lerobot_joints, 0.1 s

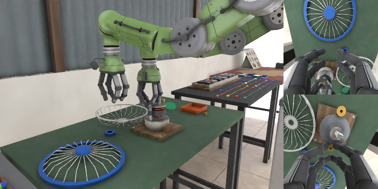R joints -39 -13 60 52 138 122 -19, 406 63 898, 0 0 -100, -96 -27 0, 8, tips 19 -12 145, 18 13 145, -18 3 145, -18 -5 145. L joints 4 -31 75 62 130 134 -55, 440 225 950, 0 1 -100, 100 0 0, 28, tips 18 22 146, 18 -22 147, -18 -22 146, -18 22 147. Torso joints 807. Base. Camera -148 732 1143, 65 -73 -23, -75 -66 -1
{"right_j1.pos": -39.0, "right_j2.pos": -13.3, "right_j3.pos": 60.0, "right_j4.pos": 52.0, "right_j5.pos": 137.6, "right_j6.pos": 122.1, "right_j7.pos": -18.8, "right_grip.pos": 7, "right_thumb_x.pos": 18.7, "right_thumb_y.pos": -11.8, "right_thumb_z.pos": 145.5, "right_index_x.pos": 18.4, "right_index_y.pos": 12.7, "right_index_z.pos": 145.4, "right_middle_x.pos": -18.4, "right_middle_y.pos": 3.5, "right_middle_z.pos": 145.4, "right_ring_x.pos": -18.4, "right_ring_y.pos": -5.1, "right_ring_z.pos": 145.2, "left_j1.pos": 4.3, "left_j2.pos": -31.3, "left_j3.pos": 75.1, "left_j4.pos": 62.1, "left_j5.pos": 129.7, "left_j6.pos": 134.4, "left_j7.pos": -54.6, "left_grip.pos": 22, "left_thumb_x.pos": 18.4, "left_thumb_y.pos": 21.9, "left_thumb_z.pos": 146.3, "left_index_x.pos": 18.4, "left_index_y.pos": -22.0, "left_index_z.pos": 146.7, "left_middle_x.pos": -18.4, "left_middle_y.pos": -21.9, "left_middle_z.pos": 146.5, "left_ring_x.pos": -18.4, "left_ring_y.pos": 22.0, "left_ring_z.pos": 146.5, "t1.pos": 807.2, "forward.pos": 0.0, "left.pos": 0.0, "turn_left.pos": 0.0}

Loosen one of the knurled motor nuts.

{"right_j1.pos": -39.5, "right_j2.pos": -14.6, "right_j3.pos": 61.6, "right_j4.pos": 51.5, "right_j5.pos": 137.8, "right_j6.pos": 122.0, "right_j7.pos": -27.7, "right_grip.pos": 0, "right_thumb_x.pos": 18.1, "right_thumb_y.pos": 26.7, "right_thumb_z.pos": 117.8, "right_index_x.pos": 18.4, "right_index_y.pos": -37.8, "right_index_z.pos": 101.8, "right_middle_x.pos": -18.4, "right_middle_y.pos": -44.2, "right_middle_z.pos": 96.7, "right_ring_x.pos": -18.4, "right_ring_y.pos": 42.7, "right_ring_z.pos": 98.5, "left_j1.pos": 4.4, "left_j2.pos": -31.4, "left_j3.pos": 75.2, "left_j4.pos": 62.3, "left_j5.pos": 129.8, "left_j6.pos": 134.4, "left_j7.pos": -54.7, "left_grip.pos": 22, "left_thumb_x.pos": 18.4, "left_thumb_y.pos": 22.0, "left_thumb_z.pos": 146.3, "left_index_x.pos": 18.4, "left_index_y.pos": -21.5, "left_index_z.pos": 146.7, "left_middle_x.pos": -18.4, "left_middle_y.pos": -21.9, "left_middle_z.pos": 146.4, "left_ring_x.pos": -18.4, "left_ring_y.pos": 21.6, "left_ring_z.pos": 146.5, "t1.pos": 807.3, "forward.pos": -0.2, "left.pos": 0.0, "turn_left.pos": 0.0}
